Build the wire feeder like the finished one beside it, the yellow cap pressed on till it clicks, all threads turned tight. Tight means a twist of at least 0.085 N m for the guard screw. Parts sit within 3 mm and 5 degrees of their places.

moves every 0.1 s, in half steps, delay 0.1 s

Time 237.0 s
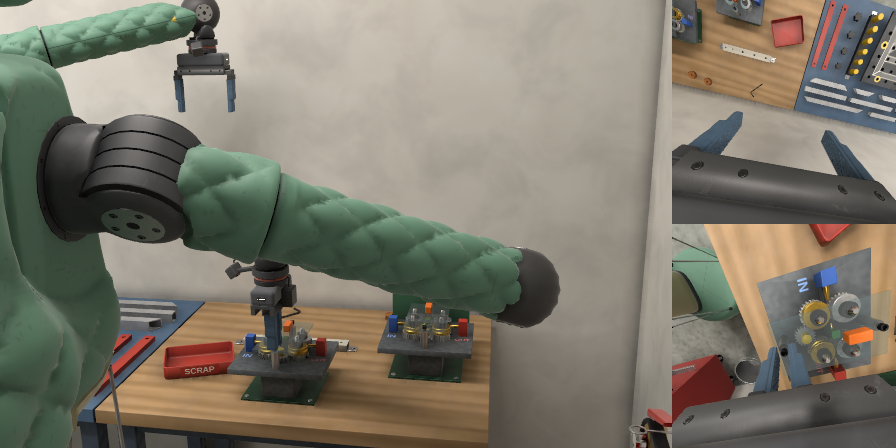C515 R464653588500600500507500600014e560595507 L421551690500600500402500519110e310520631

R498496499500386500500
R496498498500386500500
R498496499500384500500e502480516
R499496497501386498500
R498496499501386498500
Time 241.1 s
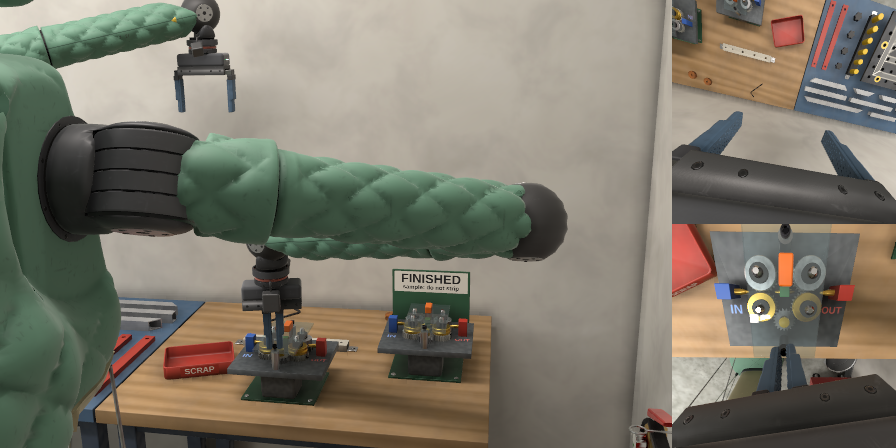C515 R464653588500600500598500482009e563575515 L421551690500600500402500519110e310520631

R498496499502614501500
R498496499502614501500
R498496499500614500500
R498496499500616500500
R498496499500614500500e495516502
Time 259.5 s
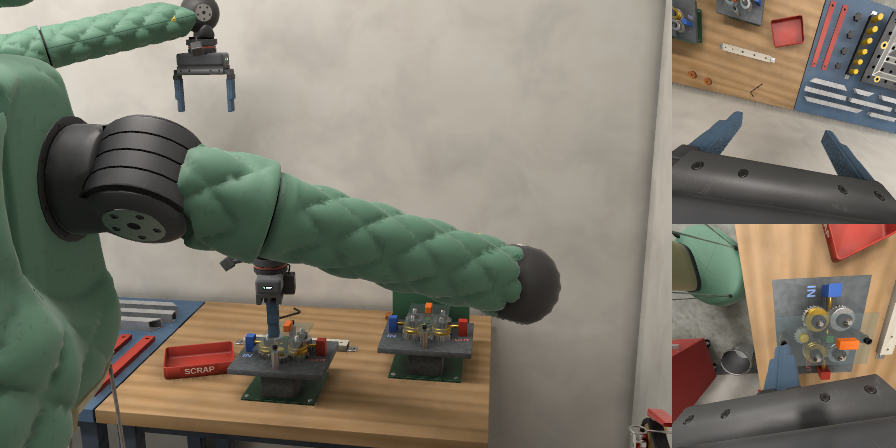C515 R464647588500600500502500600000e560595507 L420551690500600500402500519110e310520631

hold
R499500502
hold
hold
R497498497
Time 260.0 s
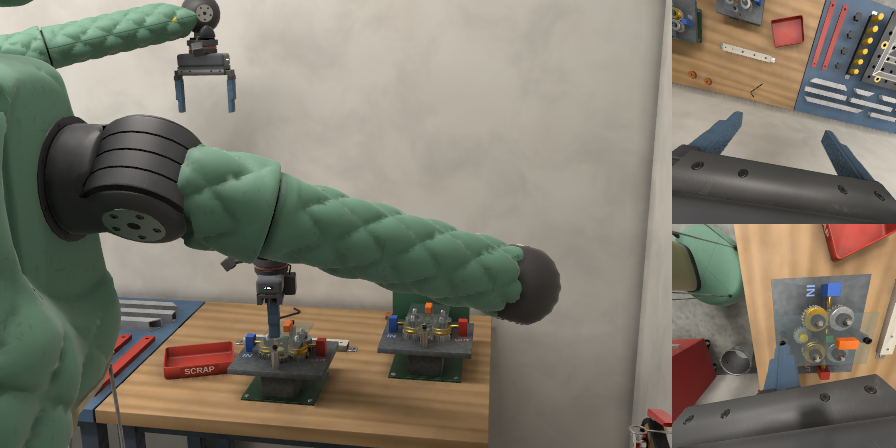C515 R464648589500600500502500600000e560595507 L421551690500600500402500519110e310520631

hold
R498488499500500500540
R498470499500500500540
R496446498500500500540
R497422497500500500540
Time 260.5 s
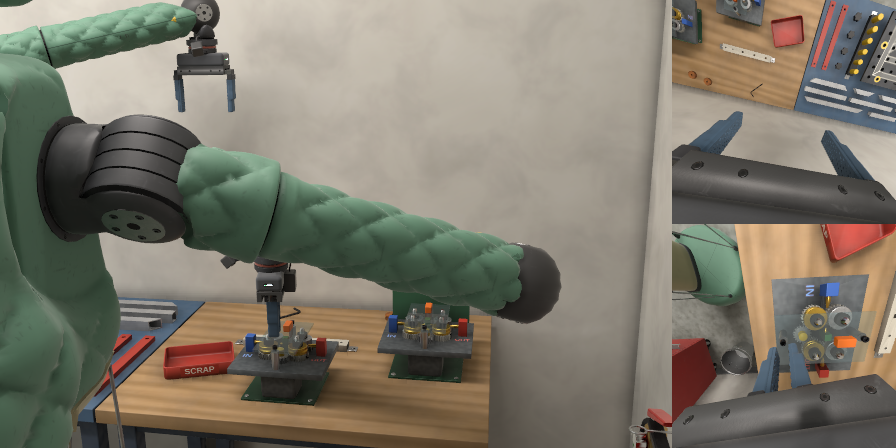C515 R464644588500600500502500600036e560593508 L421551690500600500402500519110e310520631

R497406497501500498526e504472523
R496404498e505468526
R496404498
R499410497
R499424497
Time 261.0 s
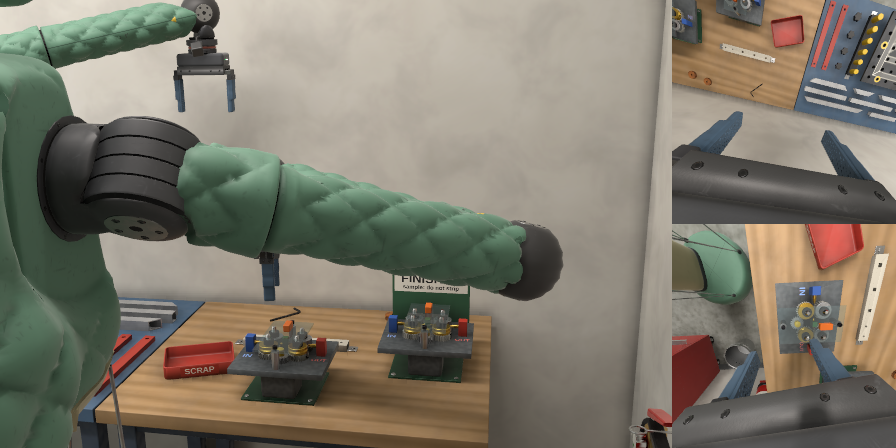C515 R464621588501600500502500600070e562585513 L420551690500600500402500519110e310520631

R496442498
R496462498
R496482498
hold
hold
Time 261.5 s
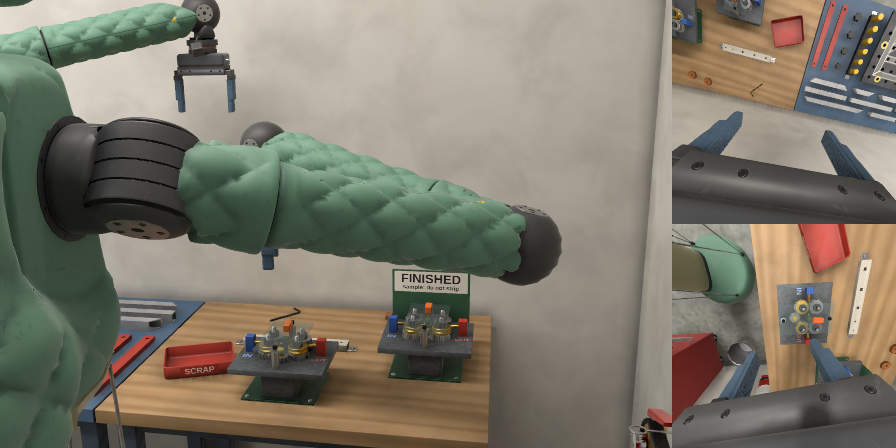C515 R464610588500600500502500600070e562582515 L421551690500600500402500519110e310520631

hold
hold
R497496497
hold
hold
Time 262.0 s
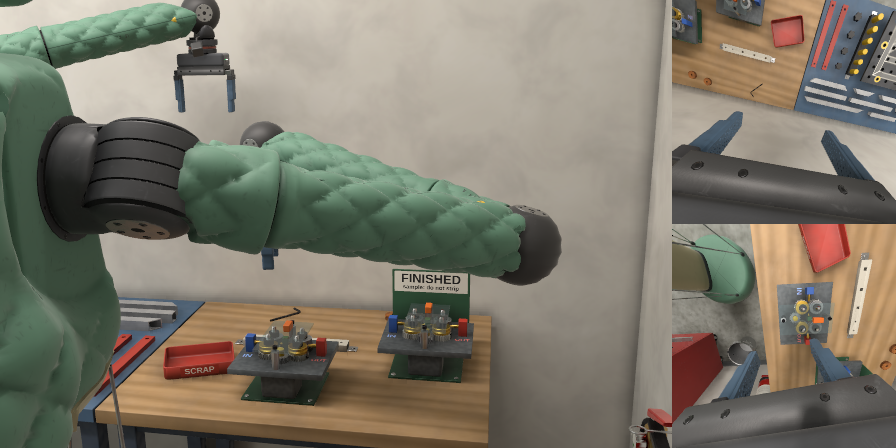C515 R464610588501600500502500600070e562582515 L420551690500600500402500519110e310520631

hold
hold
hold
hold
hold
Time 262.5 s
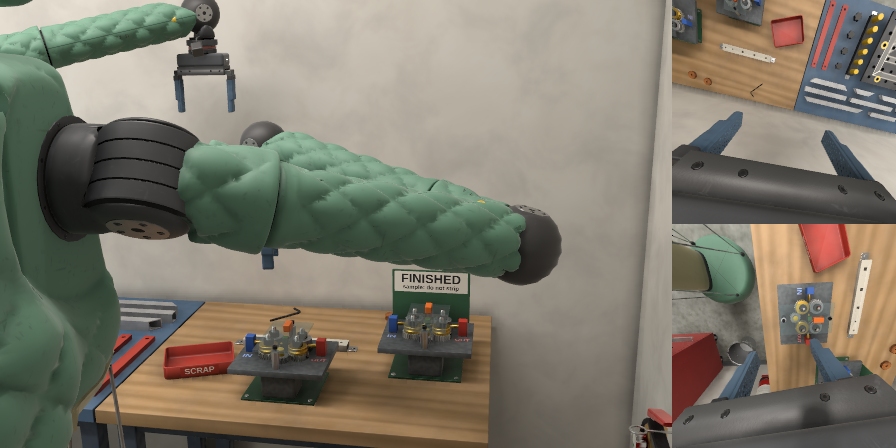C515 R464610588501600500502500600070e562582515 L420551690500600500402500519110e310520631

done
